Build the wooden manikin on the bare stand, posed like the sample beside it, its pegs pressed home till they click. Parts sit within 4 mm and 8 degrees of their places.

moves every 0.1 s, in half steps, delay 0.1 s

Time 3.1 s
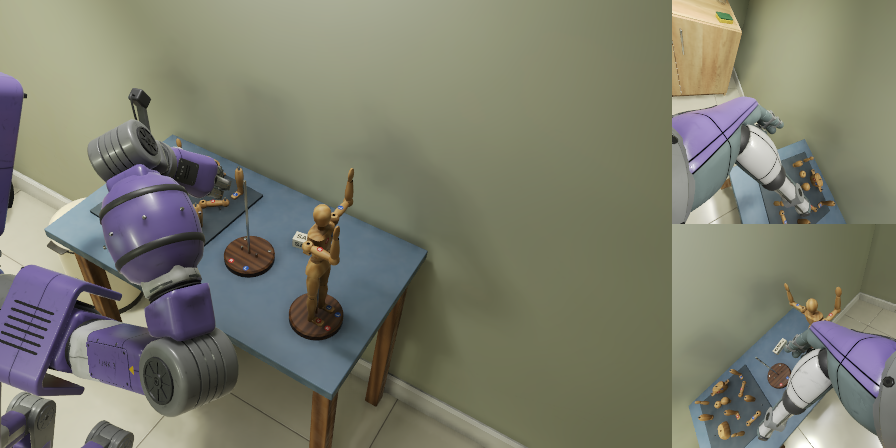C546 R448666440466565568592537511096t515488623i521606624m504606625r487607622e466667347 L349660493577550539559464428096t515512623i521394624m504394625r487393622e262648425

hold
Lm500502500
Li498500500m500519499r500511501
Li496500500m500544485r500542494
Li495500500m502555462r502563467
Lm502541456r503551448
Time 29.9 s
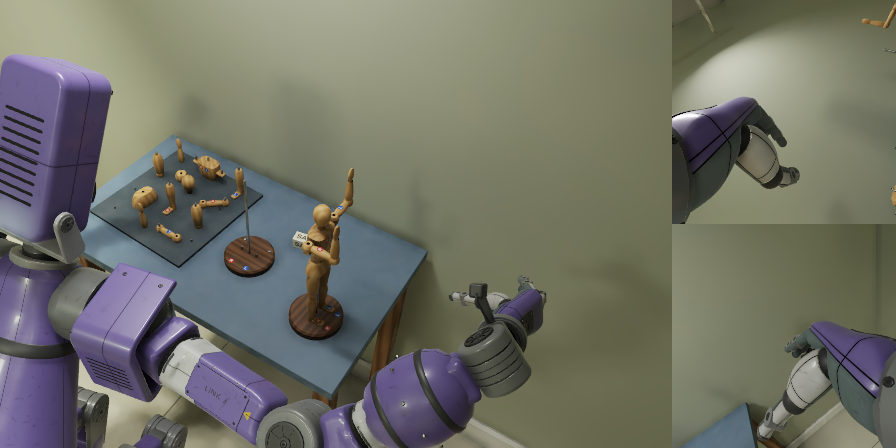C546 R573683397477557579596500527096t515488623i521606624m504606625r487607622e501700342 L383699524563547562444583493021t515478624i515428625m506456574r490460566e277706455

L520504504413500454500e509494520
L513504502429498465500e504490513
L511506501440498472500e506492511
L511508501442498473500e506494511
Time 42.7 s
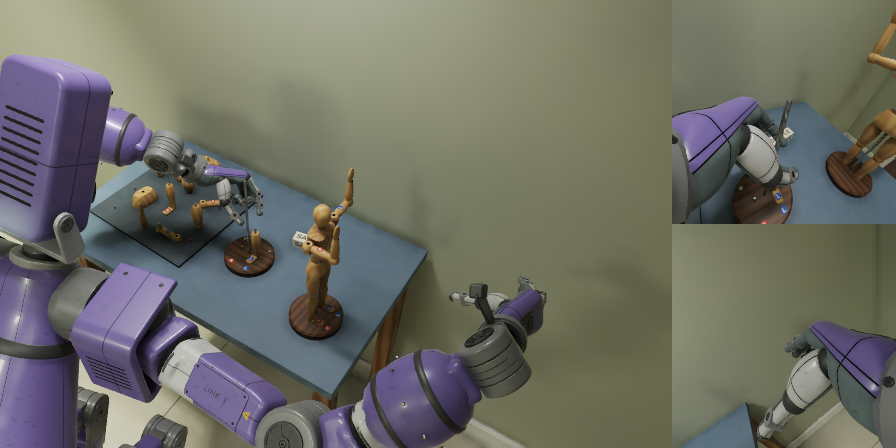C546 R573683397477557579596500527096t515488623i521606624m504606625r487607622e500700342 L467733483544571446424498435020t515477624i515429626m507456574r490460566e353687495

L490548495494528494500
L495538497496518495500
L497524499
L498514501
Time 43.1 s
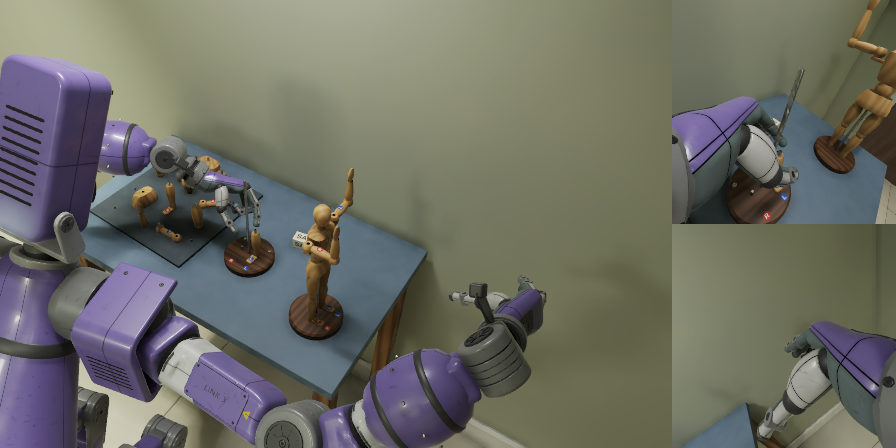C546 R573683397477557579596500527096t515488623i521606624m504606625r487607622e500700342 L465741482536566435413500451020t515477624i515429626m507456574r490460566e351707497

L498514501
L499514503
L500516500
L498520501
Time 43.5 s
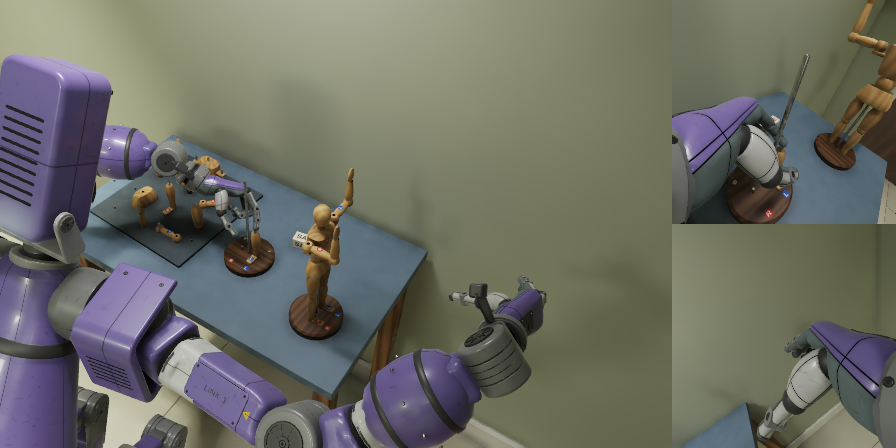C546 R573683397477557579596500527096t515488623i521606624m504606625r487607622e500700342 L464743482536566435413500452019t515477624i516430625m506456574r490460566e351708497

L498526501i498499500
L498526501
Li497498500
Li497497501
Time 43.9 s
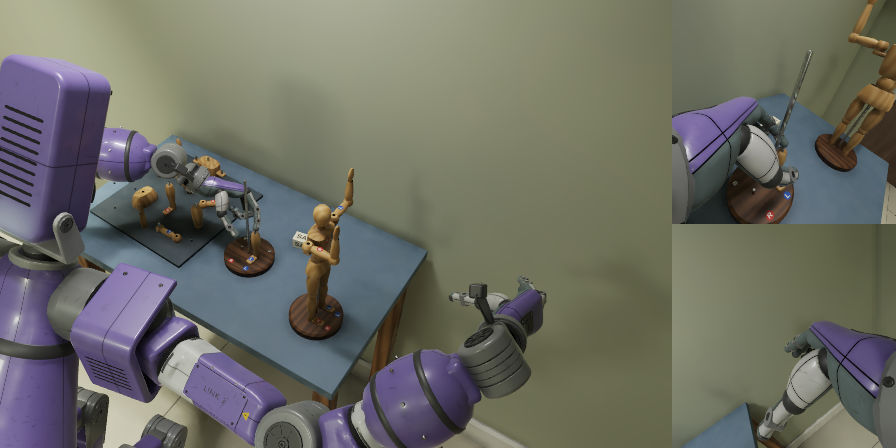C546 R573683397477557579596500527096t515488623i521606624m504606625r487607622e500700342 L465744482538566435413502451019t515477624i517431625m506456574r490460566e351710497

hold
Li496497501
L497512499i496496501
L497494499
L496476501t501503500i495494500
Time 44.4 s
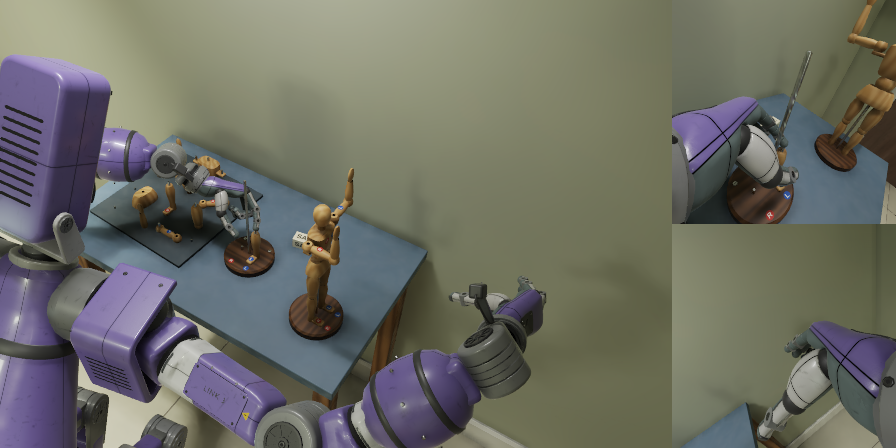C546 R573683397477557579596500527096t515488623i521606624m504606625r487607622e500700342 L464743482537566435412501452020t515477624i515429626m506456574r490460566e351709497

L498466507i496494500e501470502
L493468523503500503500t500502500i499498499
L485480549505502503500i501502499
L475486576508502504500
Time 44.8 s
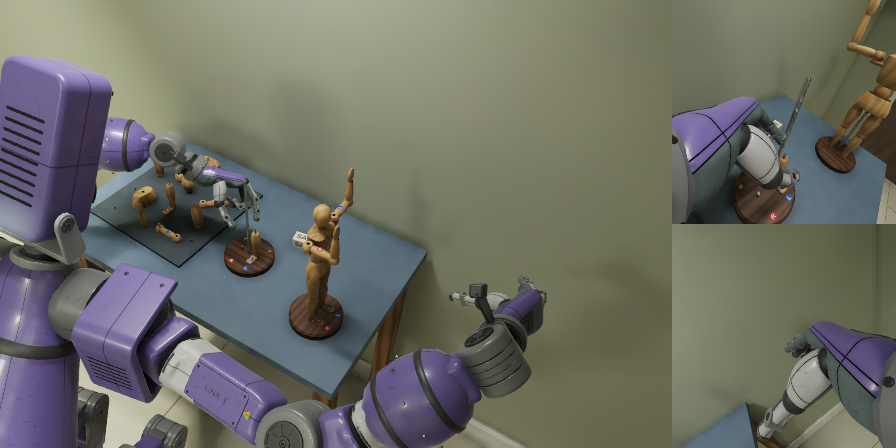C546 R573683397477557579596500527096t515488623i521606624m504606625r487607622e501700342 L463738486535568436412500452024t515479624i514425625m507456574r490460566e350705497

L469494591508502504500i501502500
L461500596508502506500
L449512587510504505500e487506500
L435524575510504505500e470506499
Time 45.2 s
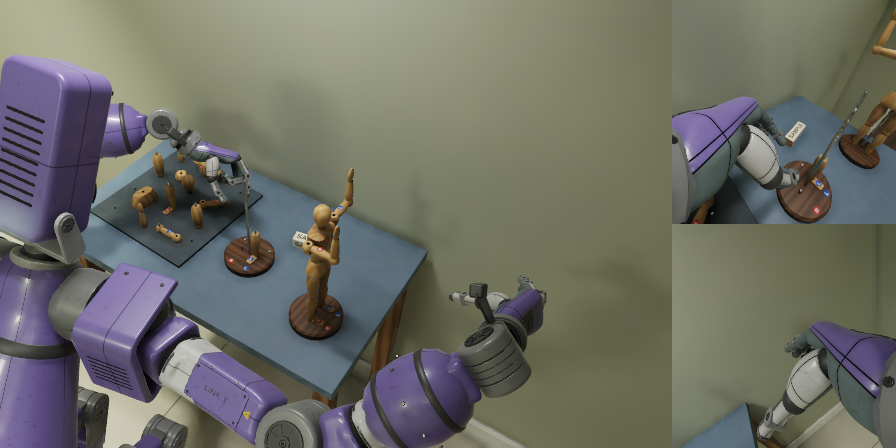C546 R573683397477557579596500527096t515488623i521606624m504606625r487607622e501700342 L455737504532572439412500453023t515480624i515427625m507456574r490460566e349708497

L424538557510502505500
L416550539510502505500
L415552524510504505500
L422552518508502506500
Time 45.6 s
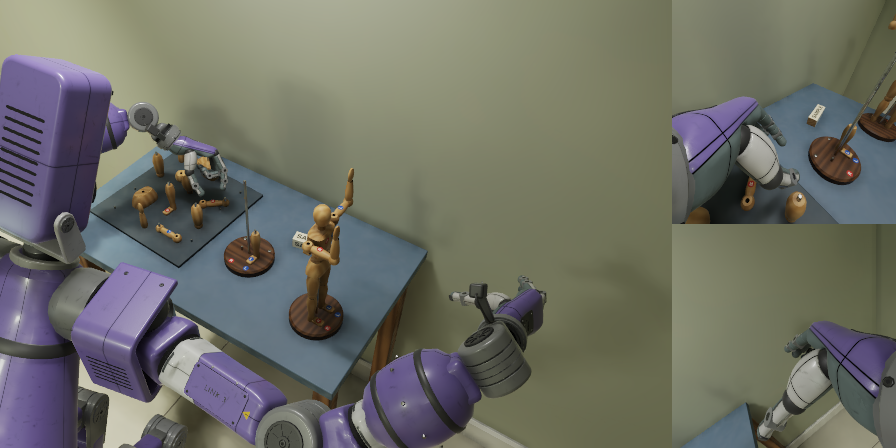C546 R573683397477557579596500527096t515488623i521606624m504606625r487607622e501700342 L436747516528579445410500456023t515480624i515427625m507456574r490460566e336712496

L441540512506502504500e455508492
L465524508
L486510503
hold
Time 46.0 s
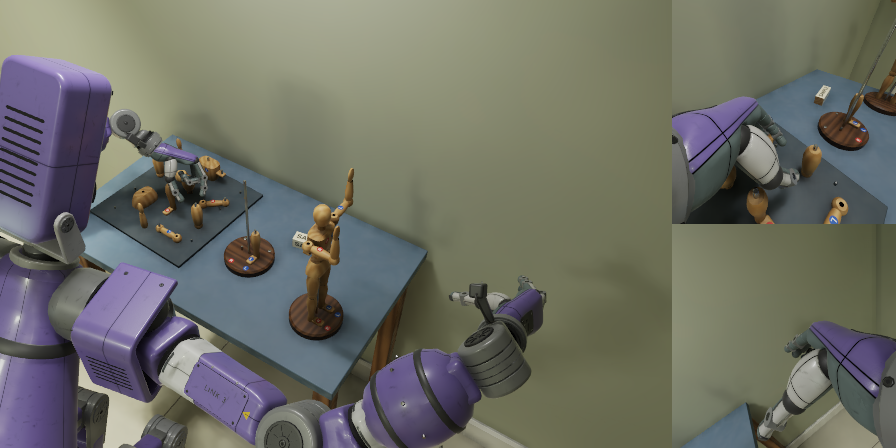C546 R573683397477557579596500527096t515488623i521606624m504606625r487607622e501700342 L427753518526580447410500456023t515480624i515427625m507456574r490460566e330713495

hold
L506506487
L511512477502500499500
L515518470
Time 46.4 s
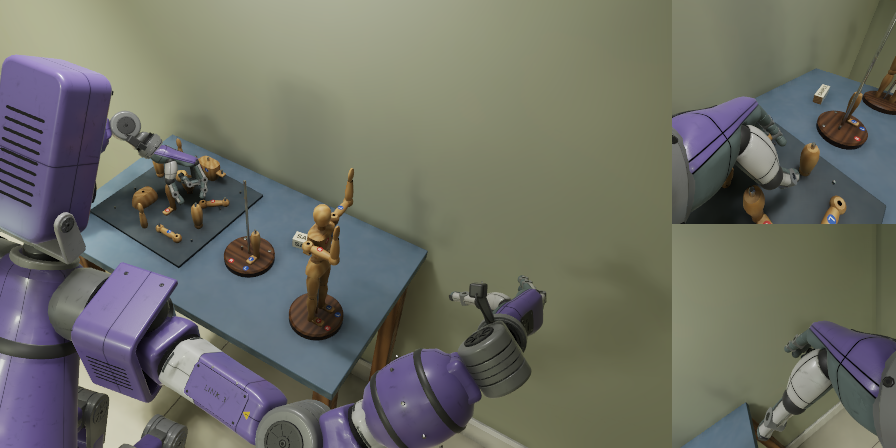C546 R573683397477557579596500527096t515488623i521606624m504606625r487607622e501700342 L428754516525581447410500456023t515480624i515427625m507456574r490460566e330714495

L516520465t500498500i500502500
L516518467t500495500i500505500
L513514475
L508508485t500496500i500505500
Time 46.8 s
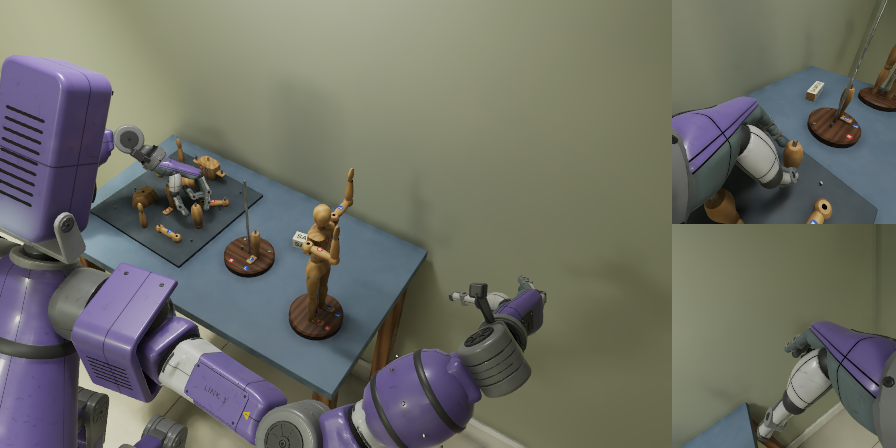C546 R573683397477557579596500527096t515488623i521606624m504606625r487607622e501700342 L431758510526581447410500456019t515477624i515430625m507456574r490460566e329715495

L503504495t500496500i500505500
Lt500496500i500505500
Lt500496500i500505500
Lt500499500i500503500
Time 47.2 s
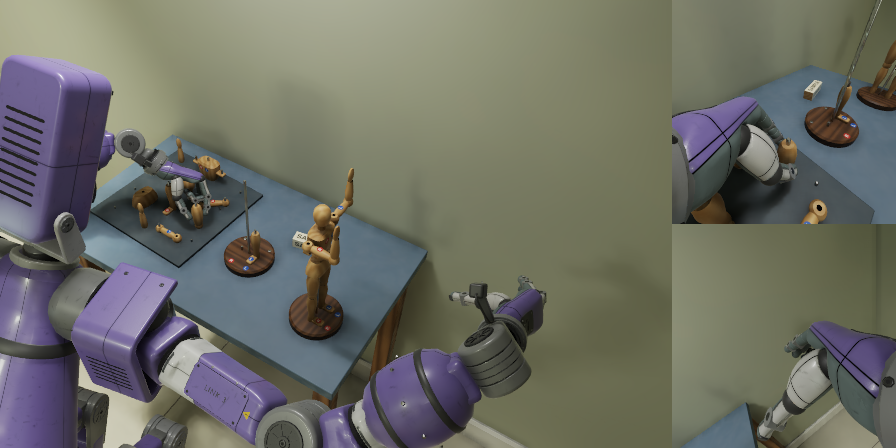C546 R573683397477557579596500527096t515488623i521606624m504606625r487607622e501700342 L432759508526581447410500456012t515472624i515435626m507456574r490460566e329716495

Lt500496499i501505499
Lt501490497i502510497m500500497r500500497
Lt501485496i502513496
L500496500t501486496i502513496m500500497r500500497
L500478500t501486496i502514495m500500497r500500497
